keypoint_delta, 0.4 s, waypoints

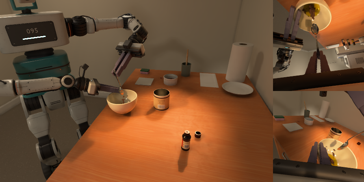R -109 426 807, 88 38 28, 35 -12 -93, 9. L -104 289 717, -45 51 -74, 85 0 -52, 11. Camera 508, -2 47 88, 100 5 0

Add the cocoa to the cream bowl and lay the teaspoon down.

R500501500502498496499499504 L513458511530557538547556522
